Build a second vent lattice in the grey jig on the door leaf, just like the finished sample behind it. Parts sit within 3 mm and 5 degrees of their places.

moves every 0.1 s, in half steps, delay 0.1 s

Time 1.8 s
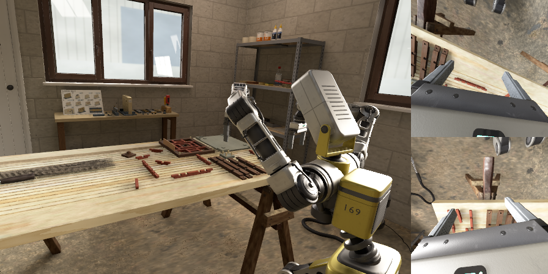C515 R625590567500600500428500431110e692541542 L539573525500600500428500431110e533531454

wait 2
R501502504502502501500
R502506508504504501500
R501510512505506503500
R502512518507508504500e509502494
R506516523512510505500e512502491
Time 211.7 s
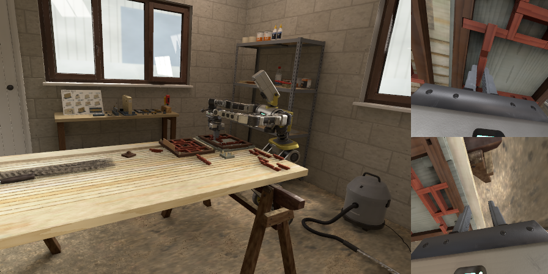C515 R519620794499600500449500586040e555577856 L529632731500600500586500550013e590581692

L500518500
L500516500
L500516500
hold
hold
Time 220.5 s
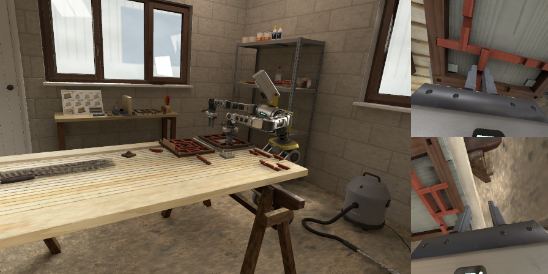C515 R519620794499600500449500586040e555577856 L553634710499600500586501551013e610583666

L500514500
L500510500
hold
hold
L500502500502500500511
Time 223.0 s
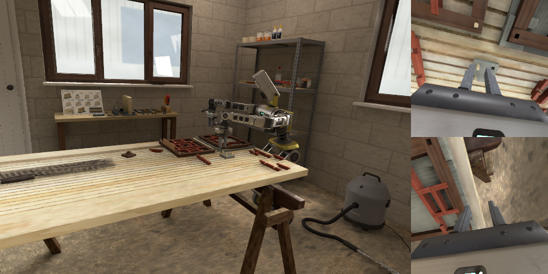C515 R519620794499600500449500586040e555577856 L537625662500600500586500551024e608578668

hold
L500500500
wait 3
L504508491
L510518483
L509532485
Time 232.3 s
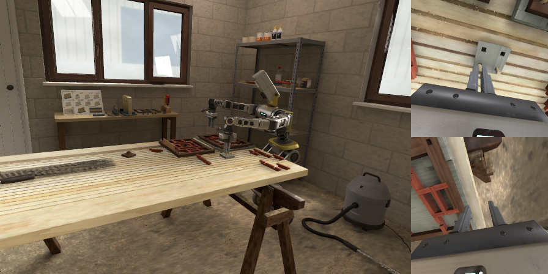C515 R519620794499600500449500586040e555577856 L543629651500600500586500551007e614581663

L536440545
L549466566
L558488578
L562498584
L564500583e541498482
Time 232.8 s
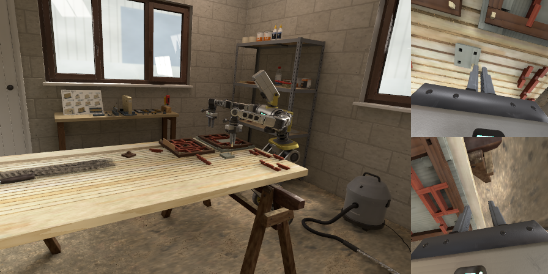C515 R519620794499600500449500586040e555577856 L555618667499600499586501551007e624577658

L564500583
L562502584
L562502584
L562502584
L562502584
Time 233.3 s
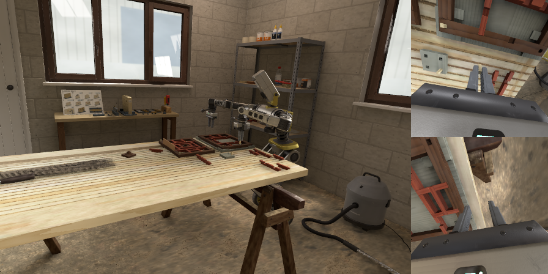C515 R519620794499600500449500586040e555577856 L572618689499600499586501551007e633577654

L562504584
L562506584
L562510584e483494506
L559516582e474496511
L550520570e472498511
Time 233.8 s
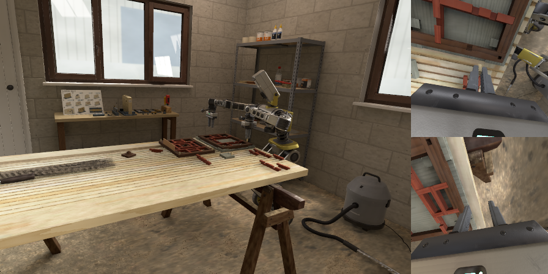C515 R519620794499600500449500586040e555577856 L588620712500600499586501551007e631577654

L535520549
L519512528
L509506512
hold
hold
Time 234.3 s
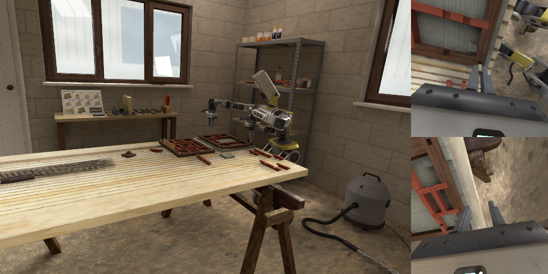C515 R519620794499600500449500586040e555577856 L595623721500600500586500551007e626577657

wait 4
L498508500
L498516500
L500518500
L502516500
L500514500
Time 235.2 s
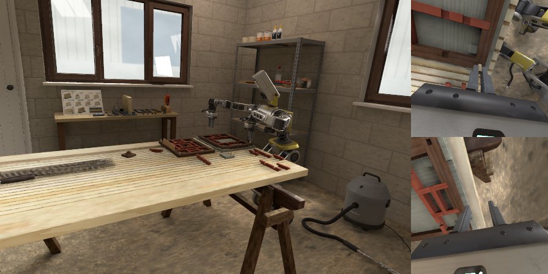C515 R519620794499600500449500586040e555577856 L595626721500600500586500551007e626578657

L500512500
hold
hold
hold
L500508500
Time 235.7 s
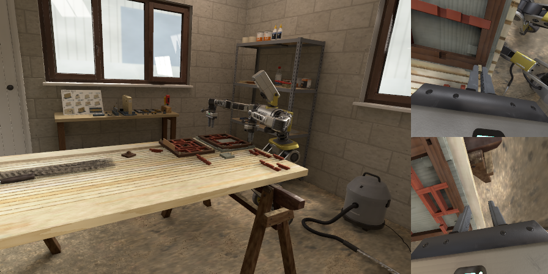C515 R519620794499600500449500586040e555577856 L595628721500600500586500551007e626579656

L500516500
L500518500
L500516500
L500510500
hold
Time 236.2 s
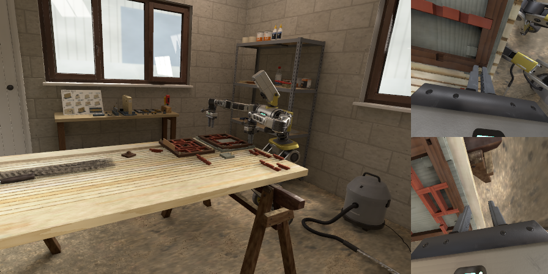C515 R519620794499600500449500586040e555577856 L595632721500600500586500551007e626581656

hold
L500502500500500500523
hold
hold
hold
L500488500
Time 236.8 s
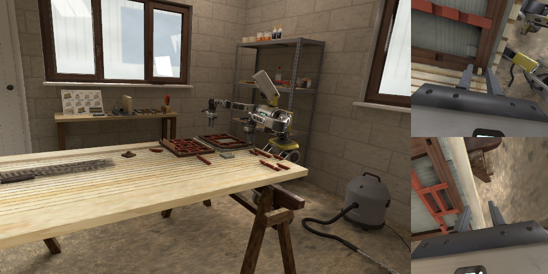C515 R519620794499600500449500586040e555577856 L595632721500600500586500551030e626581656

L500470500
L499456486500498500500
L497448462500496500500
L497456437500496500500
L496476418500494500500
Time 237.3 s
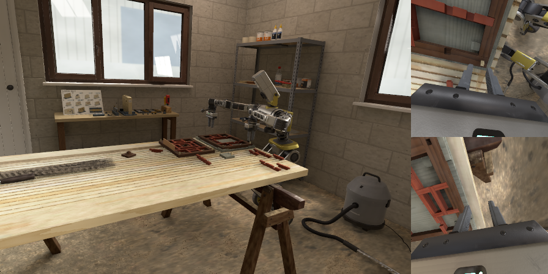C515 R519620794499600500449500586040e555577856 L594624717500600500585500552030e630578655

L496496408500492498500
L495506406500492500500
L496516410500494500500
L495526415500494500500
L495528431
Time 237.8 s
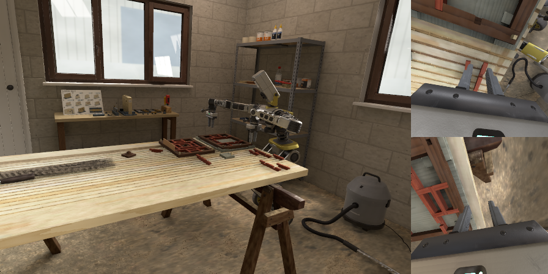C515 R519620794499600500449500586040e555577856 L593622694500600500582500557030e650580650

L497522453498496500500
L498514476
hold
L500502498
L500500500
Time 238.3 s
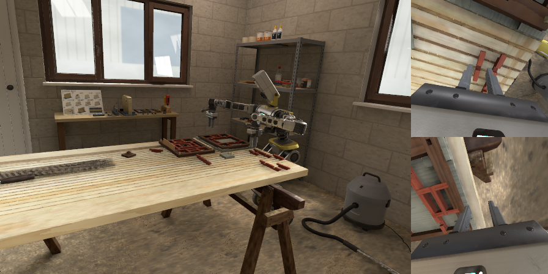C515 R519620794499600500449500586040e555577856 L593627682500600500580500560030e657581650

hold
hold
L506522492500502500500
L513542485500506500500
L511548487
L504542493500502500500
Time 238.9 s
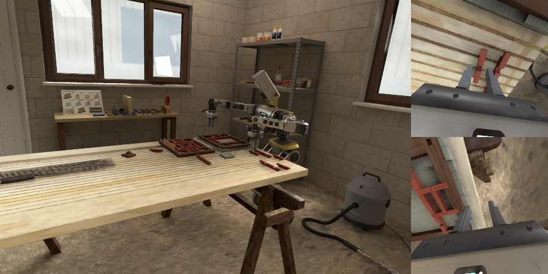C515 R519620794499600500449500586040e555577856 L595633680500600500582500558030e659582650

L501534498
L502524500
L500512500
hold
hold
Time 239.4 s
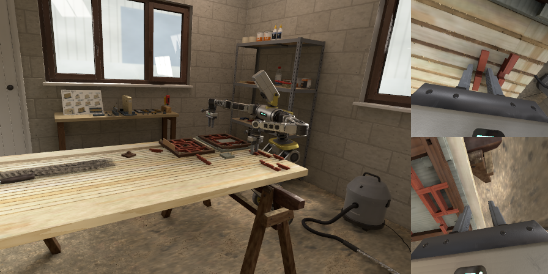C515 R519620794499600500449500586040e555577856 L595640680500600500582500558030e661583650

L500500500
L500500500500500500470
hold
hold
hold
L500496500
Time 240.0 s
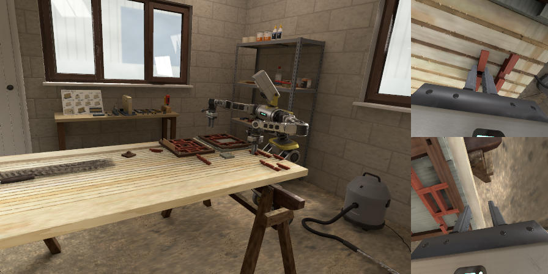C515 R519620794499600500449500586040e555577856 L595640680500600500582500558013e661583650

L500474500
L497448505e494486499
Re500496498 L485430524500502500500e471480499
L470428546500504500500
L458448570500504498500
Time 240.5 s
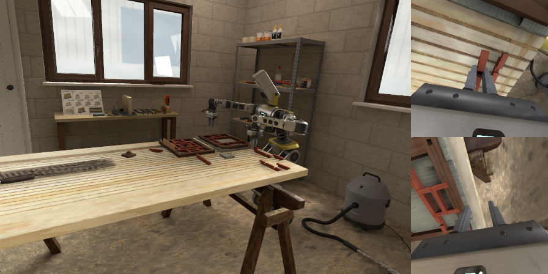C515 R519620794499600500449500586040e555576856 L593628683500600500582500557013e658581650

L447474587500504500500
L443494594500506500500e390492523
L443502594e393488533
L442512592502504500500
L445518588502504501500
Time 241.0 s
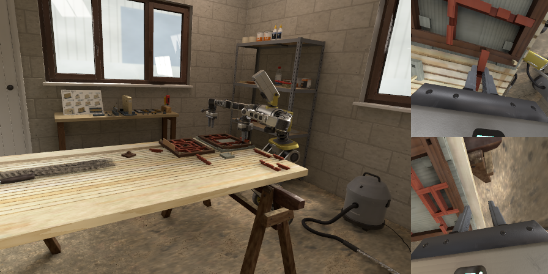C515 R519620794499600500449500586040e555577856 L578623707501600499585500553013e631578655

L458520570500504502500
L472516546
L487510522
hold
L500500500
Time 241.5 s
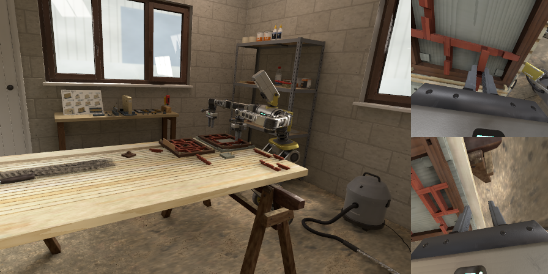C515 R519620794499600500449500586040e555577856 L570627720500600500586500551013e614579663

hold
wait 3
L500514500
L500526500500502498500
L502530500
L500526500
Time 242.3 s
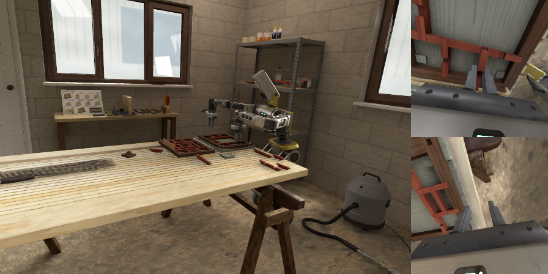C515 R519620794499600500449500586040e555577856 L570631720501600500586499551013e614580663

L500522500
L500518500
L500516500
L500514500
L500510500
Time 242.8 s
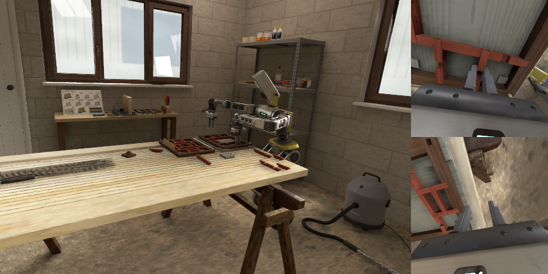C515 R519620794499600500449500586040e555577856 L570636720501600500586499551013e614583663

hold
hold
L500502500498500500517
hold
hold
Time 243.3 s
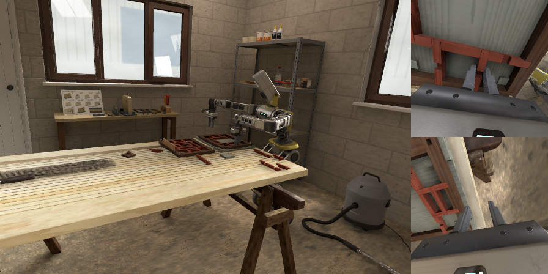C515 R519620794499600500449500586040e555577856 L570637720500600499586500551030e614584663

hold
L500486500
L500466500
L510448489
L526438473
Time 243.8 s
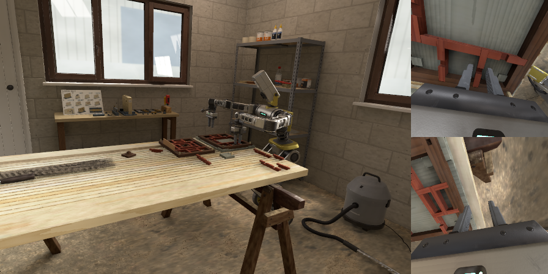C515 R519620794499600500449500586040e555577856 L570632720500600499586500551030e614582663

L544444454502498500500
L559466440
L569486429
L571496429
L571502429
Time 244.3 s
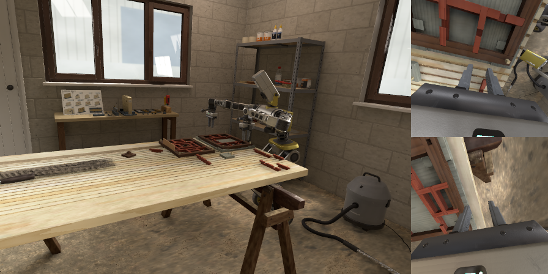C515 R519620794499600500449500586040e555577856 L585622705500600500586500551030e631579655

L571506429
L569510429
L568516432
L557518441
L541516459
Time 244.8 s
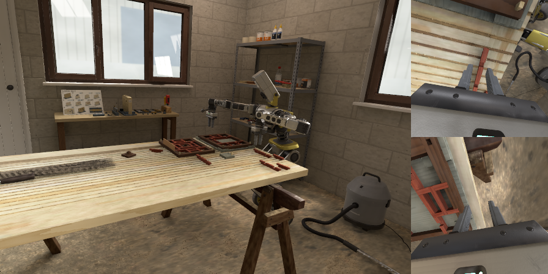C515 R519620794499600500449500586040e555577856 L604625687500600500586500551030e662580650

L521510478
L508504492
L501502498500498500500
hold
hold
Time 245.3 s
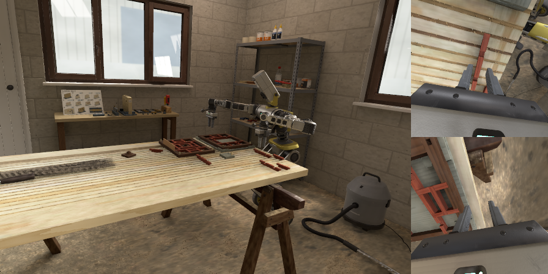C515 R519620794499600500449500586040e555577856 L608627682500600500585500552030e672581652

hold
L506522490
L512542481
L511548485
L504542493
L501534498
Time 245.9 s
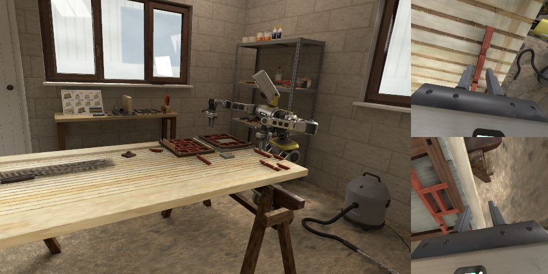C515 R519620794499600500449500586040e555577856 L609634680500600500585500552030e676581652

L500524500
L500512500
hold
hold
hold
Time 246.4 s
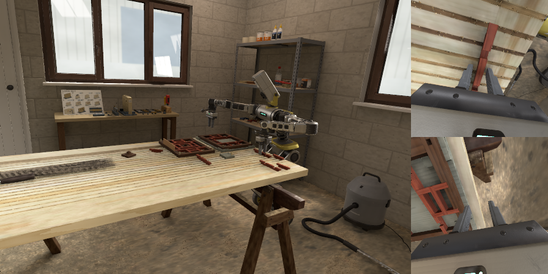C515 R519620794499600500449500586040e555577856 L610639679500600500585500552030e677581653

L500500500500500500470
hold
hold
hold
L500488500
L500466500
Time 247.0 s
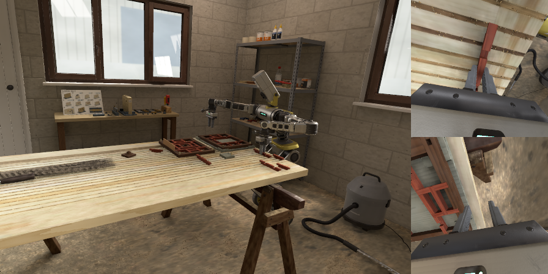C515 R519620794499600500449500586040e555577856 L610639679500600500585500552013e677581653

L494444510
L484428527
L468434547
Re502500500 L457458566e404490487
L448480581e389486492
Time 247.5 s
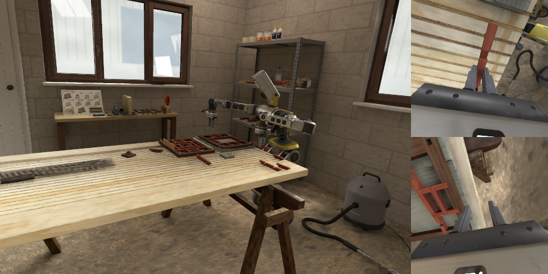C515 R519620794499600500449500586040e555577856 L606625685500600500585500552013e669581651

L447492585
L447498585
L445500586
L445500586500502502500
L445502586
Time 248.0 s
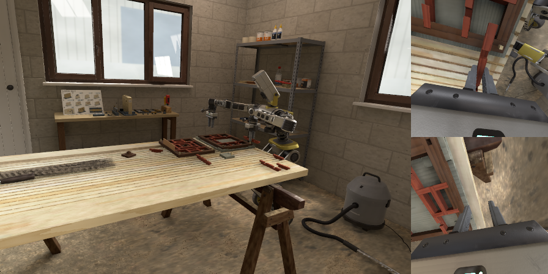C515 R519620794499600500449500586040e555577856 L592622707501600500585500552013e637578653

L447500585e401488549
L447500585
L444500584
L444504584
L446510583
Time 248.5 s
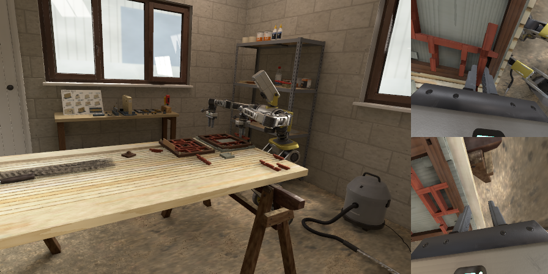C515 R519620794499600500449500586040e555577856 L577622730500600499586500551013e610576667

L448516583
L456518571
L469516549
L481510525
L492504510
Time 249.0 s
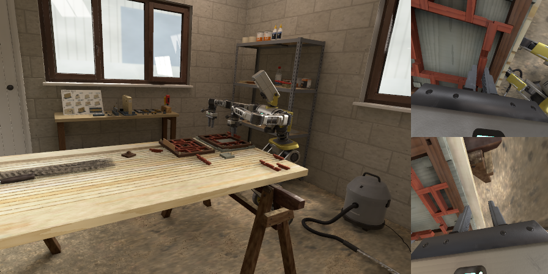C515 R519620794499600500449500586040e555577856 L564626750500600499586500551013e594577684

hold
hold
hold
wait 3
L500514500
L500528500
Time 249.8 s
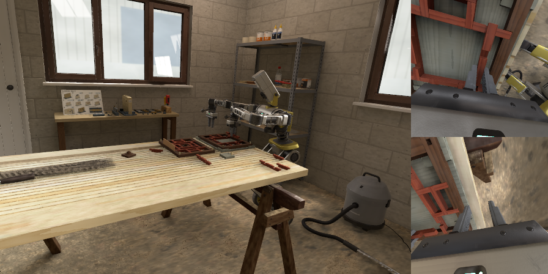C515 R519620794499600500449500586040e555577856 L563627751500600500586500551013e593578685

L500532498
L501526498
L500520500
L500518500
L500518500
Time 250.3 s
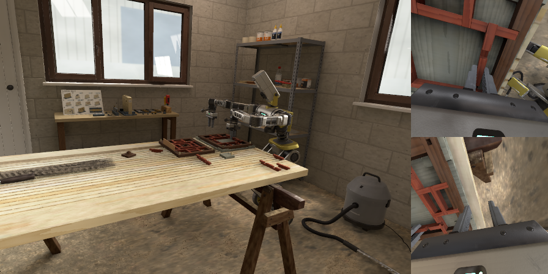C515 R519620794499600500449500586040e555577856 L563634751500600500586500551013e593581685

L500516500
L500508500
hold
hold
L500502500502500500517
hold
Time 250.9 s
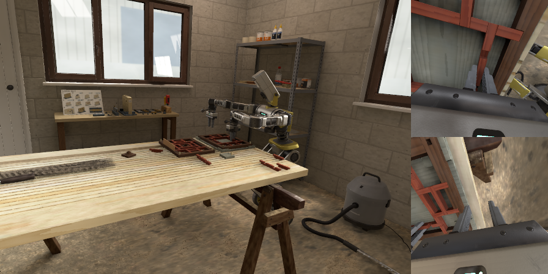C515 R519620794499600500449500586040e555577856 L563636751500600500586500551013e593583685

L500502500500500500500
hold
L500486500
L500462500
R506496492 L503440495500486500500
